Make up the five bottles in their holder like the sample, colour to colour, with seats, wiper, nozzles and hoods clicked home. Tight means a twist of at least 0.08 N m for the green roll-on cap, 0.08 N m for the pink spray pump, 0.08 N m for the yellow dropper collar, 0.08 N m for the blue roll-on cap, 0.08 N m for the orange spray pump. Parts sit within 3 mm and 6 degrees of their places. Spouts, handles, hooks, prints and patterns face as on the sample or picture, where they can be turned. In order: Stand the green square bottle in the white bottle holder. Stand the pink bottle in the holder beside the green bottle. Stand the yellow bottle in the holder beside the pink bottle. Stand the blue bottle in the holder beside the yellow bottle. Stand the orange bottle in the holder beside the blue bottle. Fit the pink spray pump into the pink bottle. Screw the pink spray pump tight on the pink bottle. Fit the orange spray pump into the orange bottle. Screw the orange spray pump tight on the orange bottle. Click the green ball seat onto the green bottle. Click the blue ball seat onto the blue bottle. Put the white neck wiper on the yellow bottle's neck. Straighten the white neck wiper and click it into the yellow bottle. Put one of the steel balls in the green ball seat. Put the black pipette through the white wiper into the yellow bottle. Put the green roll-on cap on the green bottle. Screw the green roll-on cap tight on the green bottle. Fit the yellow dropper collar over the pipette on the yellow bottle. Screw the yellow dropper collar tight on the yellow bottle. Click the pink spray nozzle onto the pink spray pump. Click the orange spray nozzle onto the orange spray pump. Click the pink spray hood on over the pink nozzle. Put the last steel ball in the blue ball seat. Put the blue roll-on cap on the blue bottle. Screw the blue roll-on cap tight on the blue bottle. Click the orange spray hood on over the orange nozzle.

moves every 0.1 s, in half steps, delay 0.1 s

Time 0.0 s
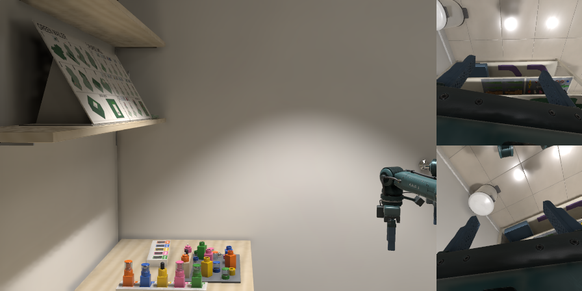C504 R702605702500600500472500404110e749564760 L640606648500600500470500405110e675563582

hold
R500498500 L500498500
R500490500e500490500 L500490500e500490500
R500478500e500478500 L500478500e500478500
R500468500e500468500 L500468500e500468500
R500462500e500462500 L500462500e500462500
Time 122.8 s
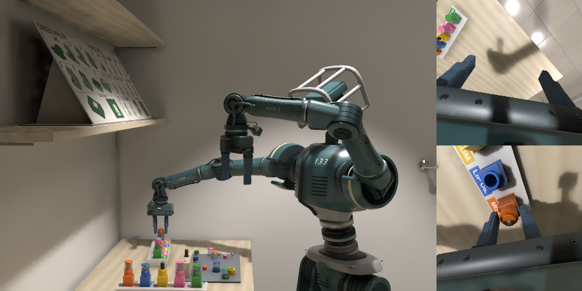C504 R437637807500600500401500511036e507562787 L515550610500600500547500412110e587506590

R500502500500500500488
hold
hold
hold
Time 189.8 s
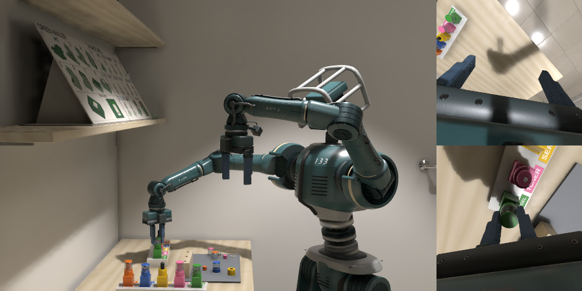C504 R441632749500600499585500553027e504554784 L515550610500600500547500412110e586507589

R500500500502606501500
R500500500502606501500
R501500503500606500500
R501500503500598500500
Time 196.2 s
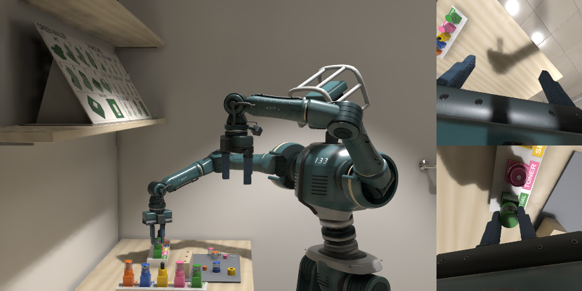C504 R441632749500600500592500539027e504553783 L515550610500600500547500412110e587506590

R500500500500610500500
R501500503499610502500e499494497 Le499500502
R502500501501602503500
R500500500502564501500
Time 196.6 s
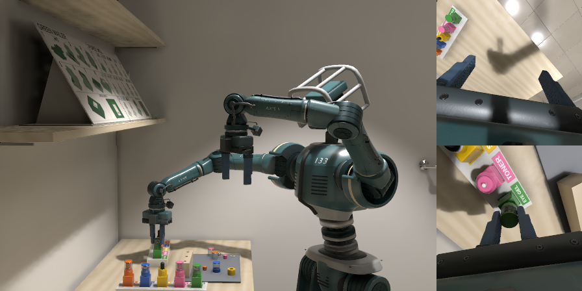C504 R441632749500600499591500459027e504553783 L515550610500600500547500412110e587506590

R500500500500524500500
hold
hold
R500500500501500498510
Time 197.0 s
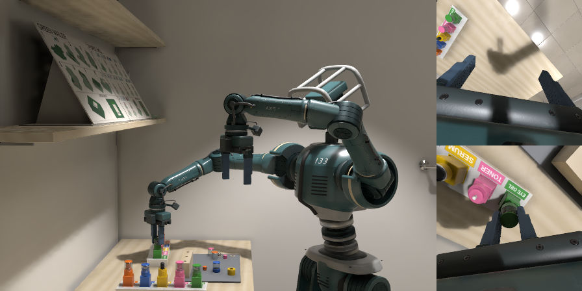C504 R441632749500600500575500434027e504553783 L515550610500600500547500412110e587506590

R500500500501500498508
hold
hold
R500500500500492500500
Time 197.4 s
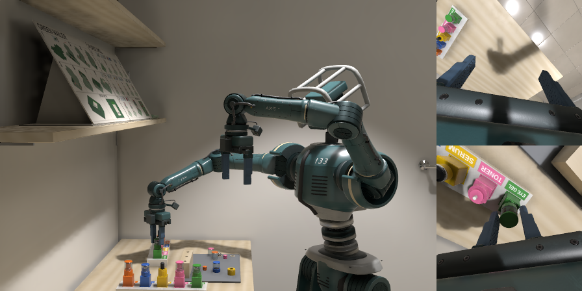C504 R441632750500600500575500434035e504553783 L515550610500600500547500412110e587506590

R500500500500454500500
R500500500500412500500
R500500500501394498500
R500500500501390498500
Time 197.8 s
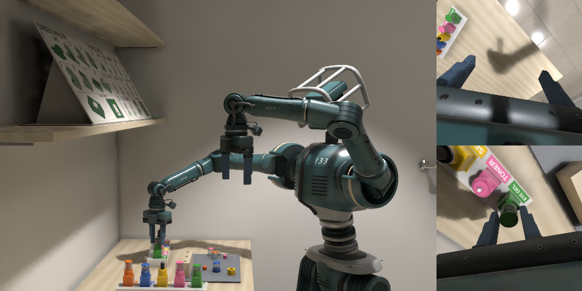C504 R441632749500600500593500463035e504553783 L515550610500600500547500412110e587506590

R498500499498390499500
R500500500498390499500e499498502
R500500500501390498500
R500500500501388498500
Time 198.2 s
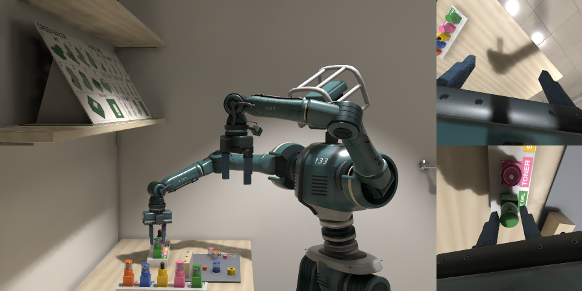C504 R441632750500600500590500543035e504554784 L515550610500600500547500412110e587506590

R500502500501390498500
R500500500498390499500
R500500500498390499500
R499500502501390498500e498498499
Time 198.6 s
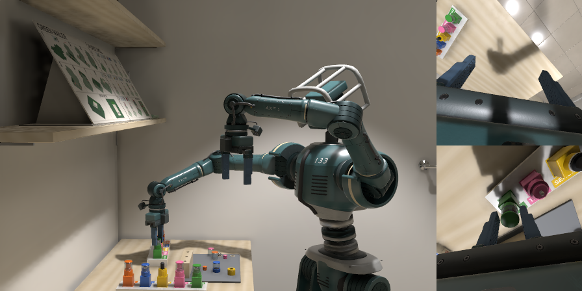C504 R441632749500600500529500596035e504554784 L515550610500600500547500412110e587506590

R500500500501390498500
R501498498499392497500
R502500501499392497500
R499500502500390500500
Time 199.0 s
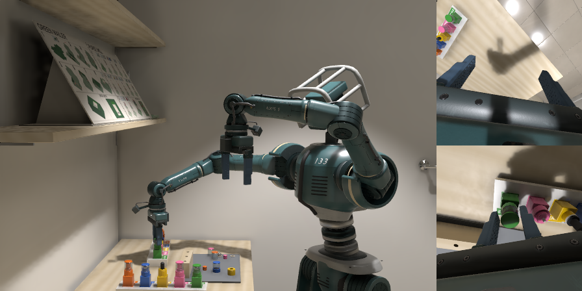C504 R441632749500600500449500586035e504554784 L515550610500600500547500412110e587506590

R500500500500388500500e499496502
R500500500501388498500
R498500499499388497500
R500502500499392497500
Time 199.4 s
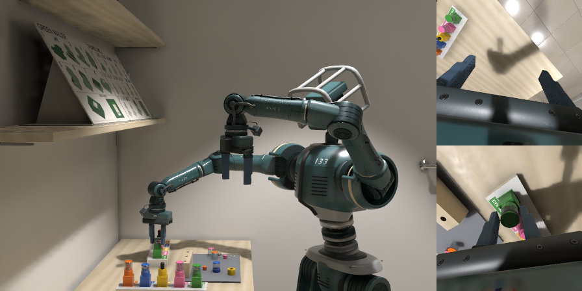C504 R441632749500600500402500520035e504554784 L515550610500600500547500412110e587506590

R500500500501392498500
R500500500500398500500
R500500500500434500500
hold
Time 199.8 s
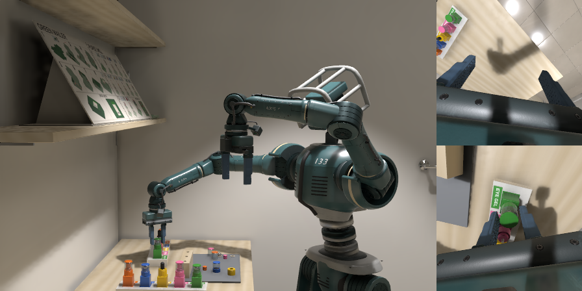C504 R441632749500600500417500444035e504555784 L515550610500600500547500412110e587506590

R500500500500496500500
R500500500500500500488
hold
hold
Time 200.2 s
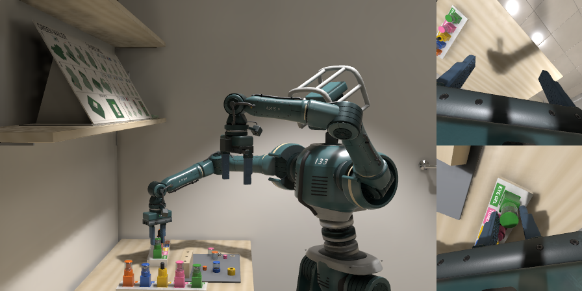C504 R441632750500600500424500436031e505556784 L515550610500600500547500412110e587506590

hold
R500500500500508500500
R500500500500546500495e498492499
R500500500500586500500
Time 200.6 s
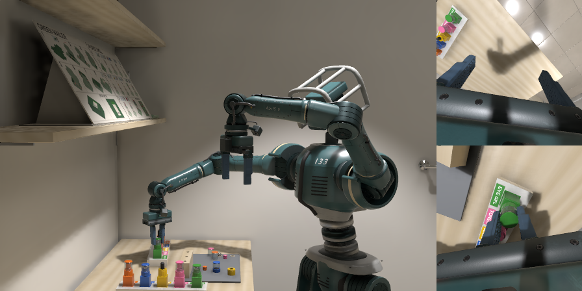C504 R441632750500600500419500441027e505556784 L515550610500600500547500412110e587506590

R500500500500606500500
R502500501499610502500
R502500501501610503500
R500500500502610501500
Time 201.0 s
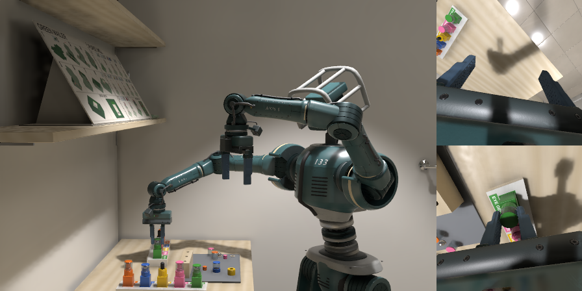C504 R441633749500600500401500515027e504555784 L515550610500600500547500412110e587507590

R500500500500610500500e497494497
R500500500501612503500
R500500500501610503500
R499502502501610503500
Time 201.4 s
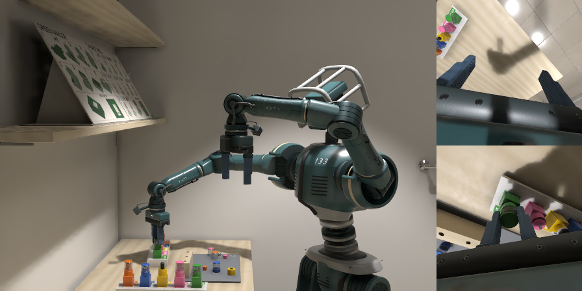C504 R441633749500600500445500583027e504554784 L515550610500600500547500412110e587506590

R499500502502610501500
R499500502502612501500e496494499
R499500502501612503500
R499500502501610503500
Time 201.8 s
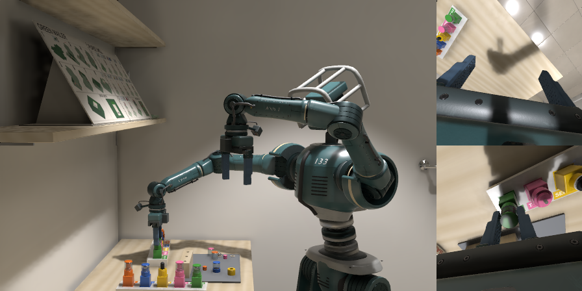C504 R441633749500600500524500597027e504554783 L515550610500600500547500412110e587506590

R499500502502610501500
R499500502502610501500
R501502503502612501500e496494499
R501502503502610501500
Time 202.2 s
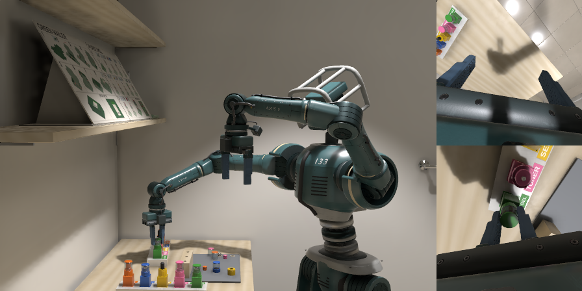C504 R441633749500600499588500548027e504554783 L515550610500600500547500412110e587506590

R501500503502610501500
R502500501502610501500
R500500500502610501500
R500500500502604501500e498494495 Le499500502
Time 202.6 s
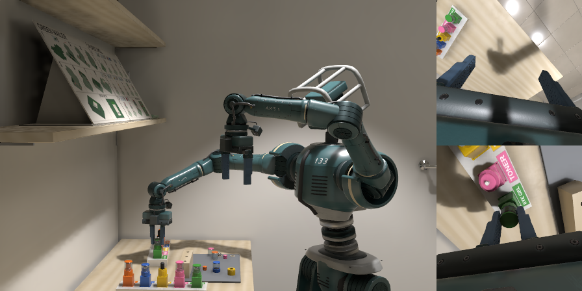C504 R441633749500600500595500468027e504553783 L515550610500600500547500412110e587506590

R500500500500564500500
R502500501500522500500
hold
hold
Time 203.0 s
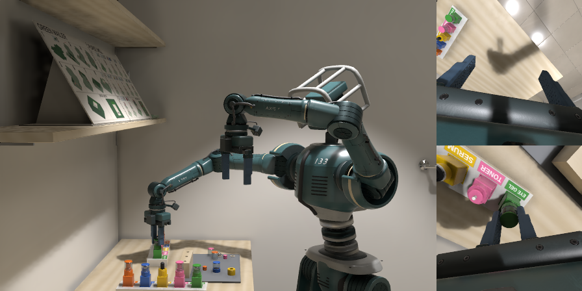C504 R441633749500600500575500434027e504553783 L515550610500600500547500412110e587506590

R500500500501500498510
R500500500501500498508
hold
hold
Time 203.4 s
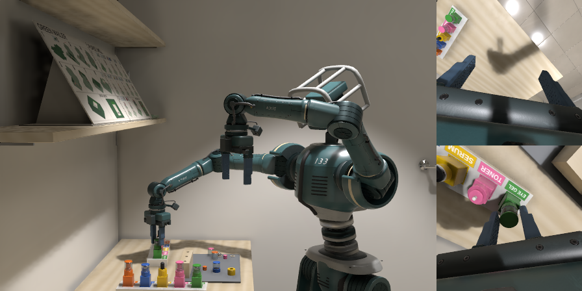C504 R441633750500600500575500434035e504553783 L515550610500600500547500412110e587506590

R500500500500492500500
R500500500500454500500
R500500500500414500500
R500500500501394498500
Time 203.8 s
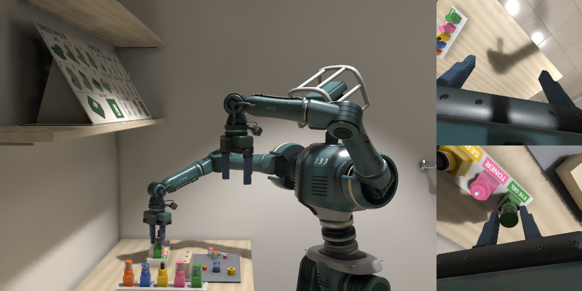C504 R441633750500600500588500453035e504553783 L515550610500600500547500412110e587506590

R500500500501390498500
R500500500499390497500
R500500500499390497500e498498499
R500500500500390500500
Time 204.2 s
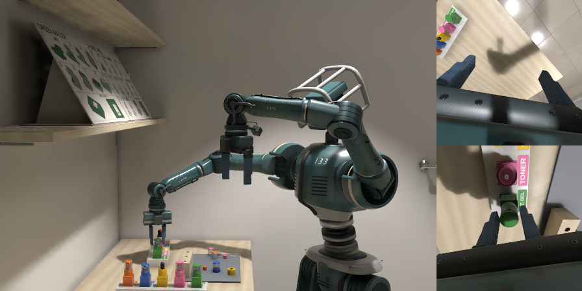C504 R441633750500600500594500533035e504554783 L515550610500600500547500412110e587506590

R500500500500390500500
R500500500501390498500
R500500500499390497500
R500500500499390497500
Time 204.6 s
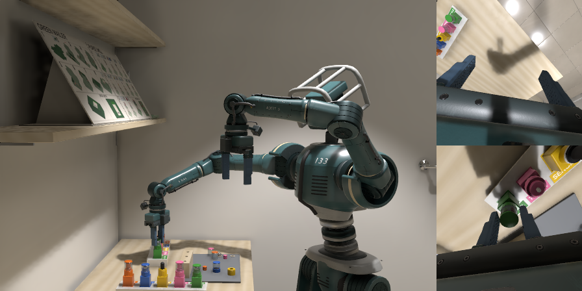C504 R441633749500600500540500592035e504554783 L515550610500600500547500412110e587506590

R499500502501390498500e498498499
R500500500500388500500
R501500498498388499500
R500500500499390497500
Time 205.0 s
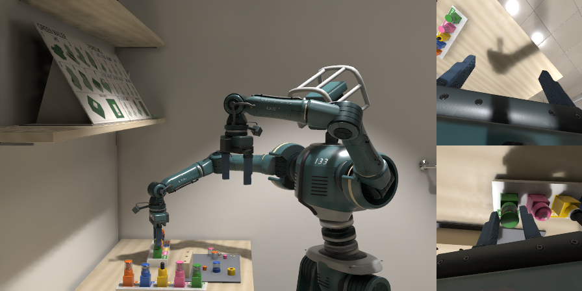C504 R441633749500600500459500591035e504554784 L515550610500600500547500412110e587506590

R499500502501390498500
R500500500501390498500e498496499
R500500500501390498500
R499498497499390497500
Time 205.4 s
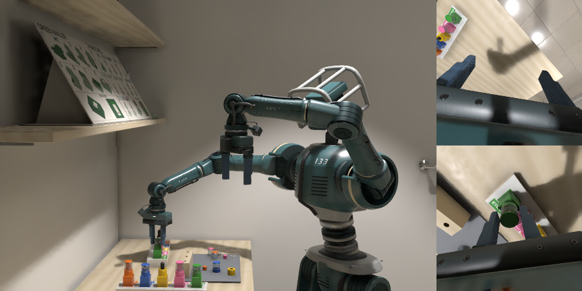C504 R441633750500600501405500531035e504555784 L515550610500600500547500412110e587506590

R500500500499390497500
R500502500498392499500
R502500501500398500500
R502500501501434498500
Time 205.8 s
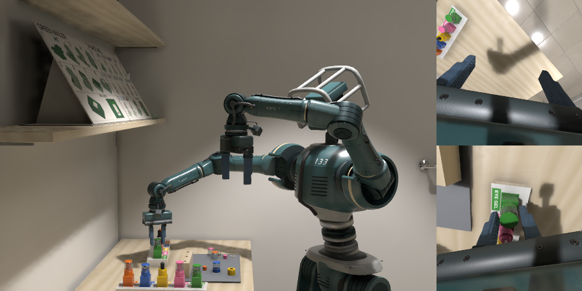C504 R441633749500600500412500452035e504555784 L515550610500600500547500412110e587506590

hold
R498500499500498500500
R498500499500500500488
R500500500
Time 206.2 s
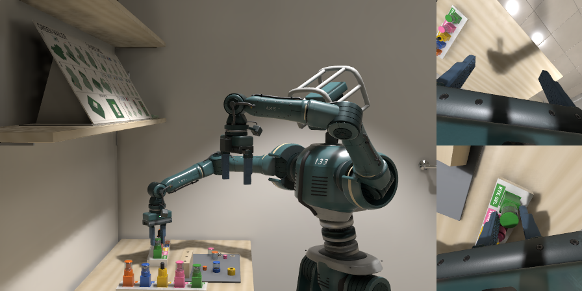C504 R441633750500600500423500436035e504556784 L515550610500600500547500412110e587506590

hold
hold
R500500500500508500500
R500500500500544500495e500492500
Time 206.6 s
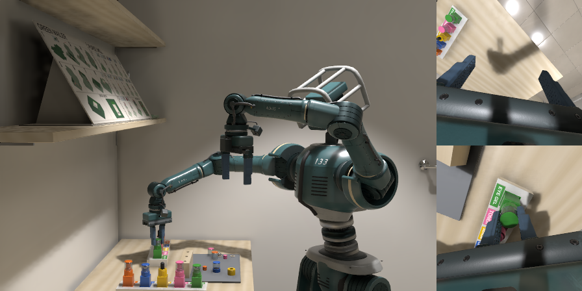C504 R441633749500600500423500436027e504556784 L515550610500600500547500412110e587506590

R500500500499584502500
R500500500501604503500
R500500500502606501500
R499500502500606500500
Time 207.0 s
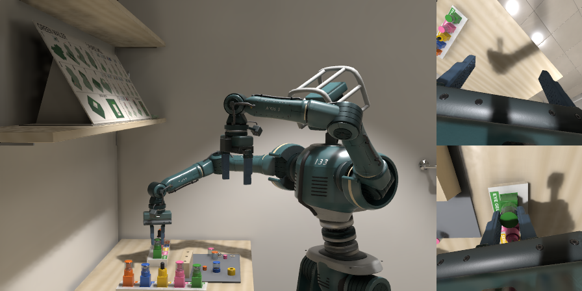C504 R441633749500600500400500493027e504555784 L515550610500600500547500412110e587506590

R501500503499606502500
R501500503501606503500e501494503
R500502500502606501500
R500502500502606501500
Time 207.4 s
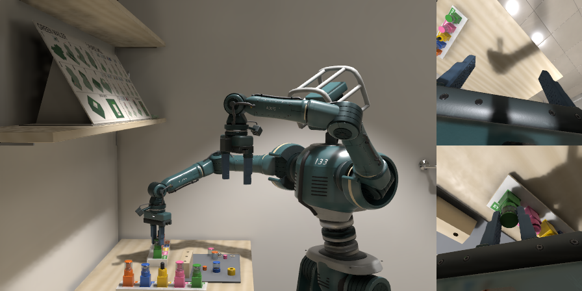C504 R441633749500600499425500566027e504555784 L515550610500600500547500412110e587506590

R500500500502606501500
R499502502501608503500
R499502502501608503500e496494499
R499502502502608501500
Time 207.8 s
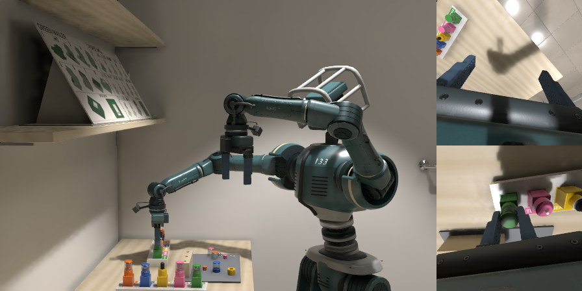C504 R441633749500600499495501600027e504555784 L515550610500600500547500412110e587506590

R499502502502606501500
R501502503502604501500
R501502503502606501500
R501502503502606501500
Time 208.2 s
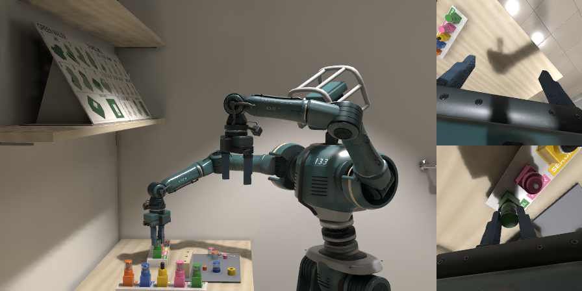C504 R441633749500600499568501573027e504554783 L515550610500600500547500412110e587506590

R502502501502606501500e497492497
R502500501502606501500 Le499504497
R500500500502604501500
R500500500500590500500e497496497
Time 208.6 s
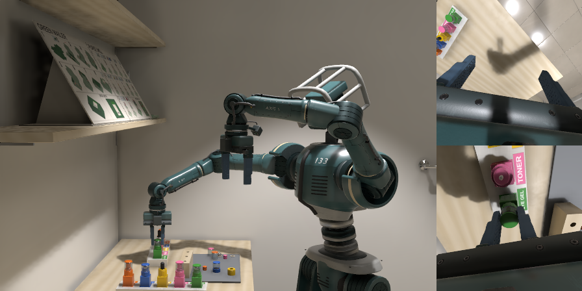C504 R441633749499600500600501503027e504553783 L515550610500600500547500412110e587506590

R500500500500574500500
R502500501500560500500
R502500501503552499500
R502500501501546498500
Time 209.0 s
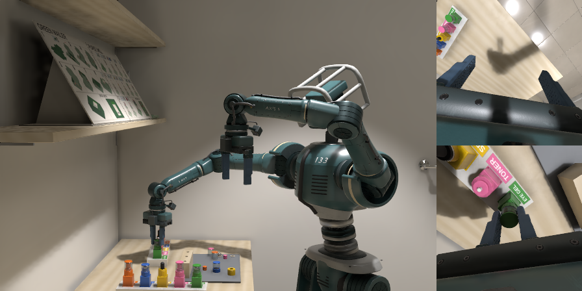C504 R441633750499600500588500452028e504553783 L515550610500600500547500412110e586506589

R500500500500538500500
R500500500500522500500
R498500499500508500500
hold
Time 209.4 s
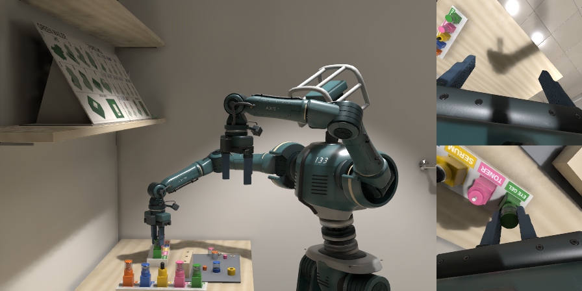C504 R441633750500600500575500434027e504553783 L515550610500600500547500412110e586506589

hold
R499500497499502502510
hold
R500500500
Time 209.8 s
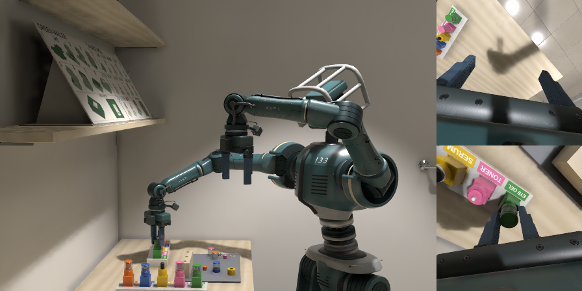C504 R441633749500600500575500434036e504553783 L515550610500600500547500412110e587506589

hold
R500484500
R500456500
R521446489500492500506
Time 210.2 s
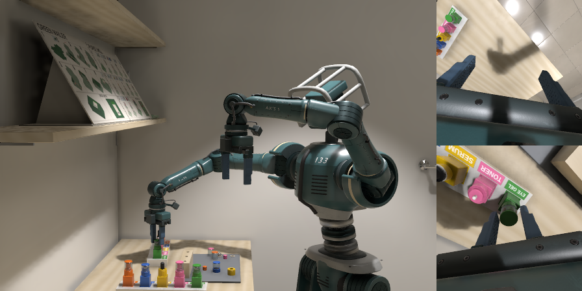C504 R441631749500600500575500434037e504553783 L515550610500600500547500412110e586506589

R556460472500480500500
R572484463501466498500
R572502463501450498500
R567512465499440497500
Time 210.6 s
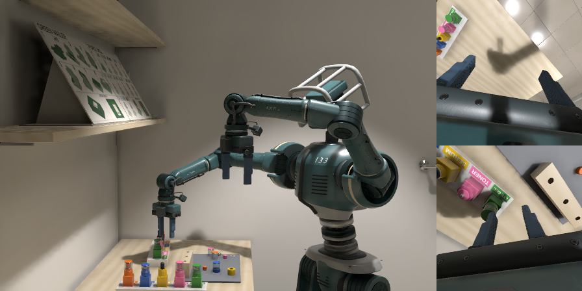C504 R453624744500600500586500449043e508550789 L515550610500600500547500412110e586506589

R563516468499438497500
R561516468500438500500
R561516468500438500500
R563516468499440497500e505498504 Le499500502
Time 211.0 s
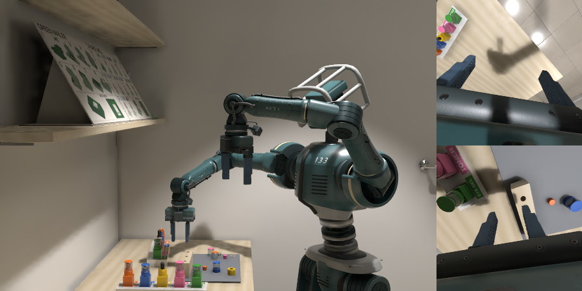C504 R467627737499600500600501494043e512551793 L515550610500600500547500412110e586506589

R563516468499440497500
R561514468500438500500
R561514469500438500500
R561514468499440497500
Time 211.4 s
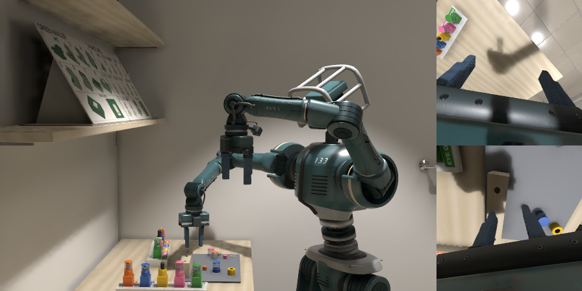C504 R481631730499600500592500540043e512552794 L515550610500600500547500412110e587506589

R561514468499440497500
R561516468500438500500e487498484 Le499500502
R561514468500440500500
R564514466500440500500
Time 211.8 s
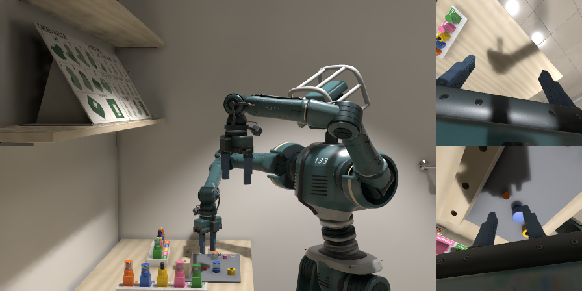C504 R494634723500600500564500577043e511552792 L515550610500600500547500412110e587506590

R564516466501440498500
R564518466499446497500
R563522468498460499500e471506463
R552526475500476500500e475510463
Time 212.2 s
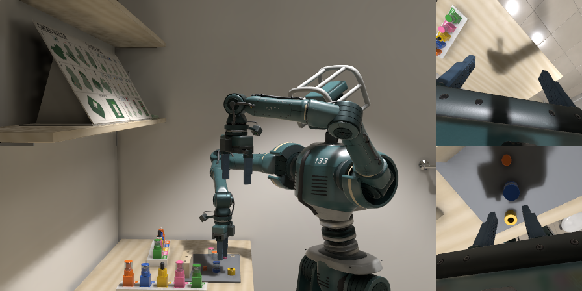C504 R508638716500600500527500596043e506553786 L515550610500600500547500412110e587506590

R534528483e484522475
R518522492e494526487
R506510496e498512495
hold
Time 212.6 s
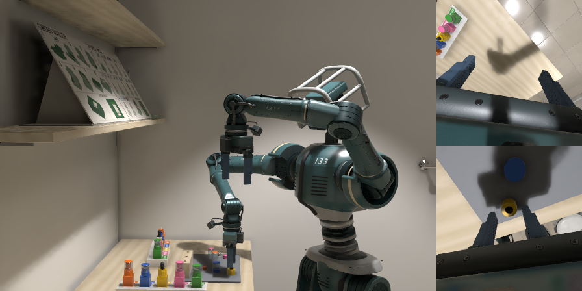C504 R515643713500600500520500598043e502557780 L515550610500600500547500412110e587506590

R500500500
hold
R499510502
R499528502
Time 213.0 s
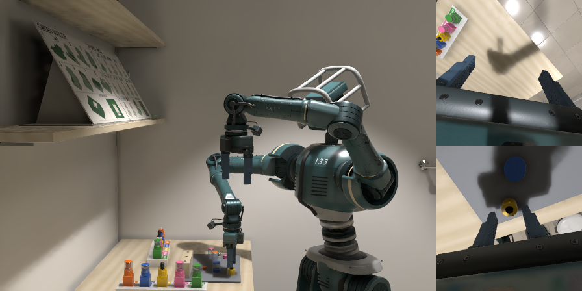C504 R515643712500600500520500598043e502557780 L515550610500600500547500412110e587506590

R499536502
R499530502
R500518500500498500460
R500508500500498500460
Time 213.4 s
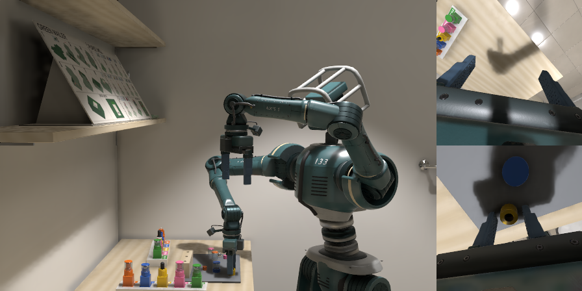C504 R515650713500600500520500598043e501560778 L515550610500600500547500412110e587506590

R500502500500500500460
hold
hold
hold
R499486502
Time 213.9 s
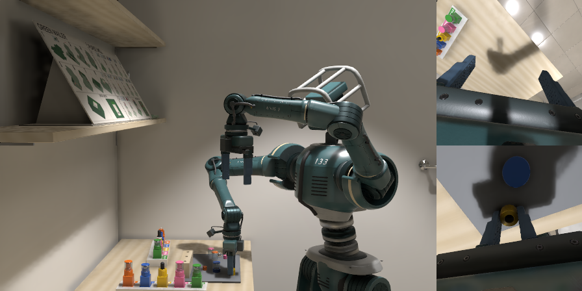C504 R515650713500600500520500598028e501561778 L515550610500600500547500412110e587506590

R497460501
R484444513500492500500
R461444535500476500500
R446458548500460500500
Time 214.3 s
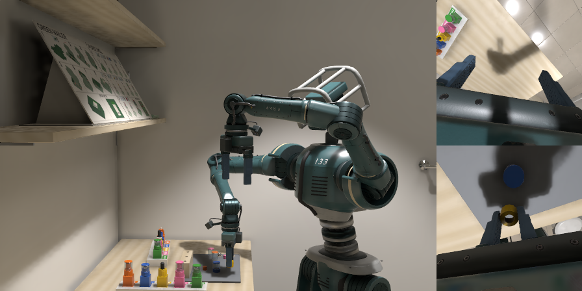C504 R512641715500600500515500599028e503557782 L515550610500600500547500412110e587506590

R446472548500448500500e537482548
R450482543501440498500e532488540
R452486542501436498500e528496532
R454486543500434500500e527498530
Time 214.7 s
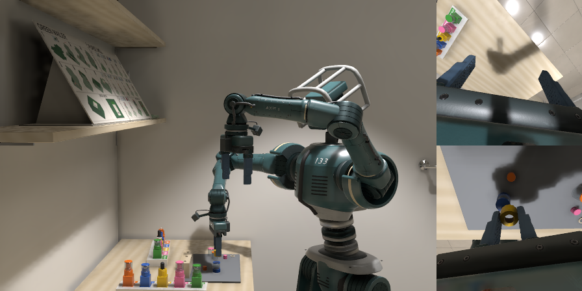C504 R501635725501600500476500597028e512553793 L515550610500600500547500412110e587506590

R455484541500434500500
R455486541502436501500
R453486540500436500500
R453484540500434500500
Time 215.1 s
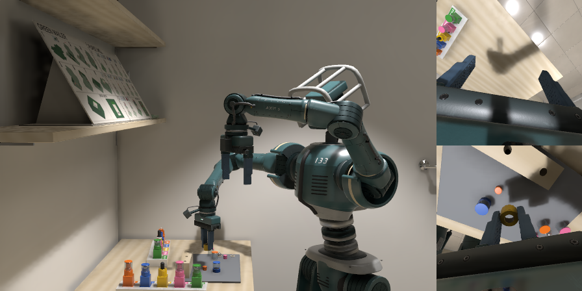C504 R490632734500600500433500574028e518553799 L515550610500600500547500412110e587506590

R455484541500436500500
R455486541500436500500
R455486541502436501500
R455486539502436501500
